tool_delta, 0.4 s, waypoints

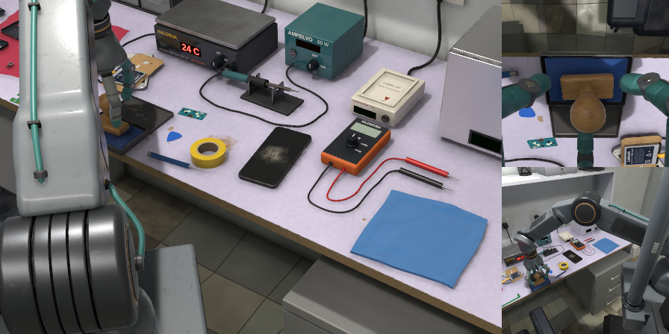R -284 807 1158, 0 100 0, -42 0 91, 73, tips 0 -45 147, 39 22 146, -39 22 146. Camera 874, -3 64 77, 100 4 0

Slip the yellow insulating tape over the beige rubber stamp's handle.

R499500497500500500503t500499500i502501500m498501500
